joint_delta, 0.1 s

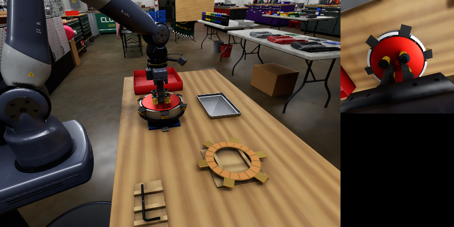R joints -6 27 98 0 54 23, 457 39 915, 1 0 -100, -30 -95 0, 23. Torso joints 467. Base. Camera 199 -563 1228, 38 77 -51, 89 -46 -4

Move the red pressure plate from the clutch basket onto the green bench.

R502496503500500498477 B500500500
